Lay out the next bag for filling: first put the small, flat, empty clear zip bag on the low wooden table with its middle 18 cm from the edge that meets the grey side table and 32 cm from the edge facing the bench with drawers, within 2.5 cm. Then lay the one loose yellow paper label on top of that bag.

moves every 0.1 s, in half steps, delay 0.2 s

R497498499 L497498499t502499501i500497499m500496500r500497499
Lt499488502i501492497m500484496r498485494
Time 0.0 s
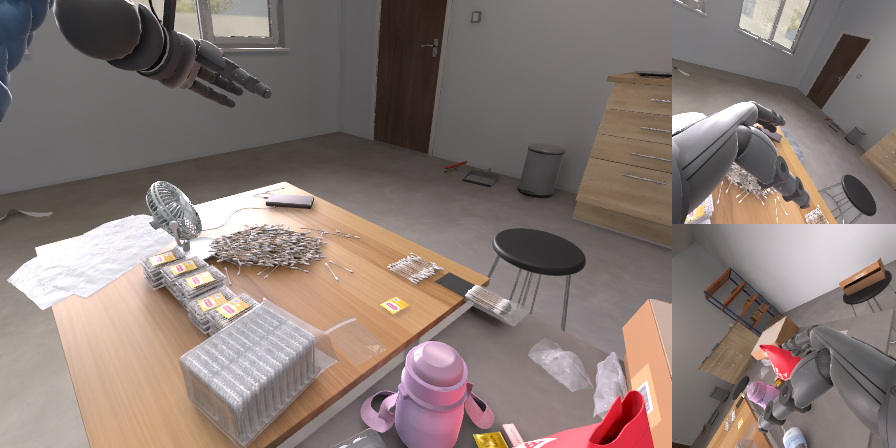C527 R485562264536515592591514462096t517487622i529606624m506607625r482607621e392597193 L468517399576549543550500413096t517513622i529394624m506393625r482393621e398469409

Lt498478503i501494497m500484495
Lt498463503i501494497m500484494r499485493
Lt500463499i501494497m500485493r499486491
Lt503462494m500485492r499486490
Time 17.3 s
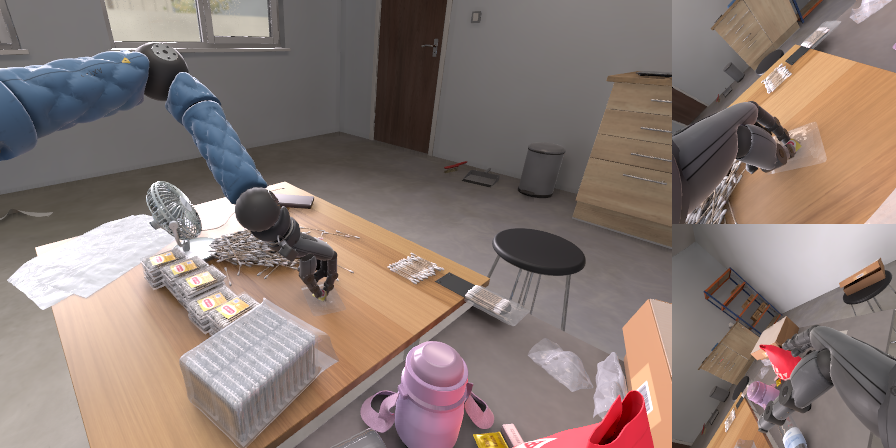C527 R485562264536516592591514462096t517487622i529606624m506607625r482607621e392597193 L492612399499600499420498440000t524454621i525438625m506466587r488469578e424514423

hold
Lt499508503i501494500
Lt500521503i501493500
Lt501525503
Lt502537502i501494499
Lt501529501i500496500
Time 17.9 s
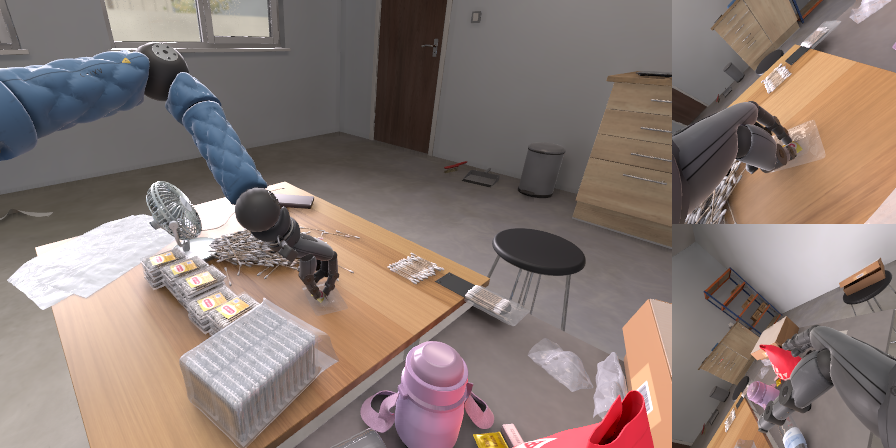C527 R485562264536516592591514462096t517487622i529606624m506607625r482607621e392597193 L492612399499600499420498440000t524466624i525433625m506466587r488469578e424514423

Lt500522500
Lt499516498
Lt499514498
hold
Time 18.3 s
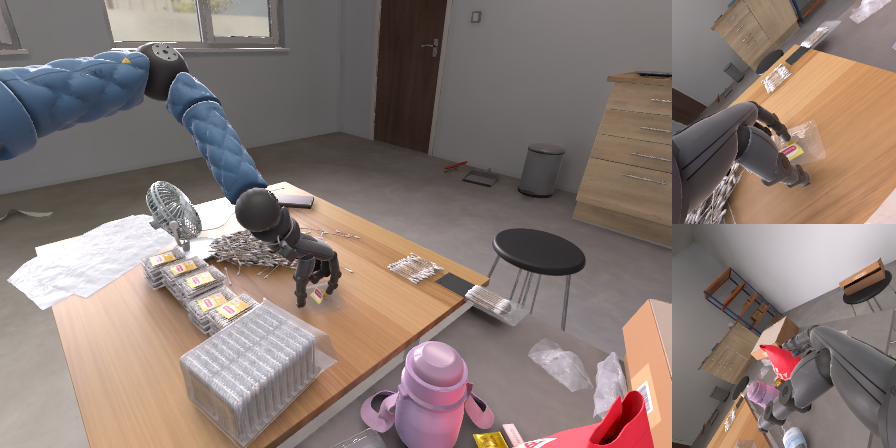C527 R485562264536516592591514462096t517487622i529606624m506607625r482607621e392597193 L492612399499600499420498440035t525499625i526428625m506466587r488469578e424514423

hold
hold
hold
L497478499e493500504
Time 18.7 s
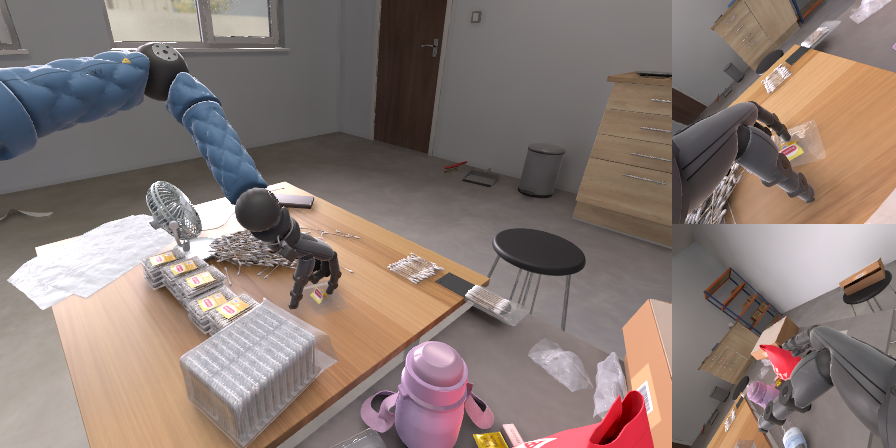C527 R485562264536516592591514462096t517487622i529606624m506607625r482607621e392597193 L492612399499600499420498440047t524510623i526428625m506466587r488469578e424514423

L500460500
L509460509503498496500
L523472520506498495500
L537484529507500492500
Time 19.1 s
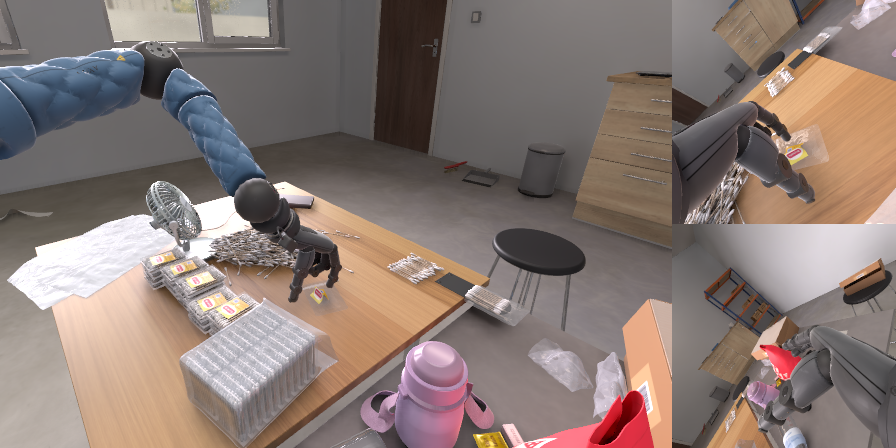C527 R485562264536515592591514462096t517487622i529606624m506607625r482607621e392597193 L493606400500600500420500439047t524511623i526428625m506466587r488469578e421513424

L543492532508502489500
L538502530506500490500
L529508523505500493500
L515512513
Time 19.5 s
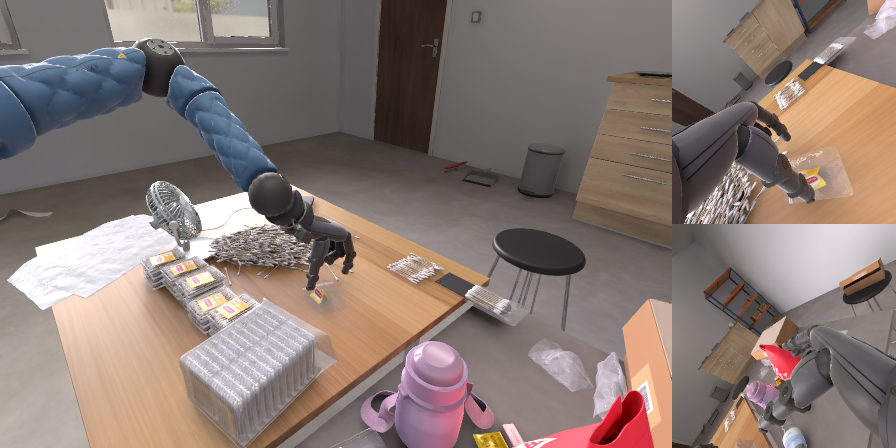C527 R485562264536516592591514462096t517487622i529606624m506607625r482607621e392597193 L502605407506600505421508440047t524511623i526428625m506466587r488469578e424512422

L502514504501500497500
L497514499
L497514499
L497514499
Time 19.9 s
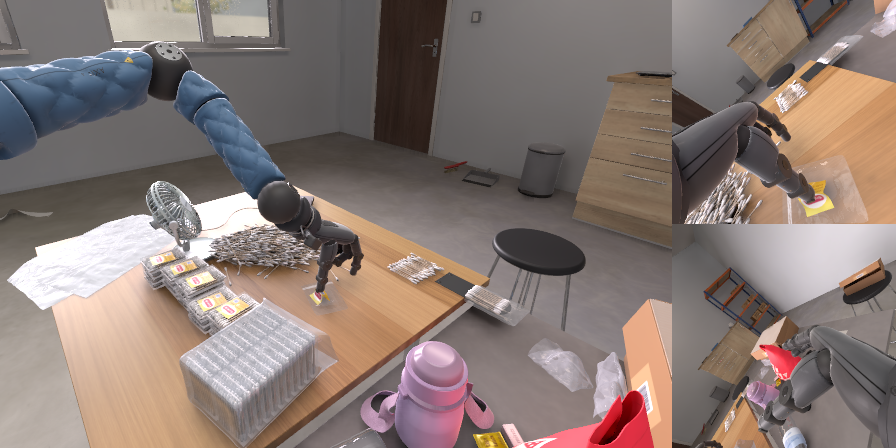C527 R485562264536516592591514462096t517487622i529606624m506607625r482607621e392597193 L504608409508599506421510440047t524511623i526428625m506466587r488469578e426513421

L497512499
hold
L499498498
hold
